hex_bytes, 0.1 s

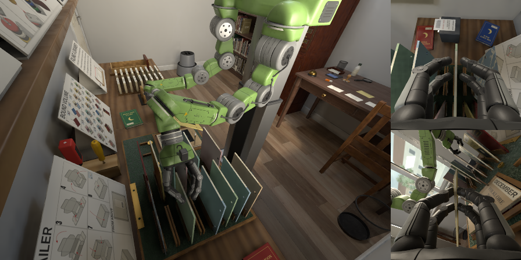R -118 530 761, 49 -2 -87, -45 85 -27, 0, tips 18 -7 145, 18 7 146, -18 7 146, -18 -7 146. L -3 462 250, 27 74 -61, -92 0 -40, 14, tips 18 15 146, 18 -15 147, -18 -15 147, -18 15 147. Base. Camera 695, 3 66 75, 100 -5 0

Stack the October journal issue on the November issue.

8278808007EE82996AFFF800800800800800800800800800800800800800800800800800800E2C800800800800800800800800800800800800800800800
